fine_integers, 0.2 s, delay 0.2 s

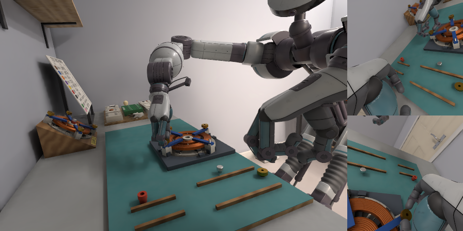R 774 41 69, 0 -1 -100, 50 87 -1, 13, tips 24 35 133, 26 82 135, 8 54 92. L 642 390 125, 0 0 -100, -86 51 0, 17, tips 24 -32 133, 26 -84 135, 9 -54 93. Base. Camera 923 626 313, -30 -92 -25, -94 33 -9
77369,4136,6932,8085,30285,-185,1257,2400,3495,13318,2611,8159,13506,842,5425,9213,64176,38969,12549,15540,-27302,-21,1718,2420,-3184,13349,2554,-8449,13484,893,-5435,9262,0,0,0

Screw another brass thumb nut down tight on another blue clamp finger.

77402,4325,6902,239,31453,-56,1242,2388,3508,13315,2612,8159,13501,824,5432,9283,64188,38945,12517,15535,-27296,-35,1699,2457,-3159,13349,2552,-8464,13491,895,-5425,9198,-4,-3,0
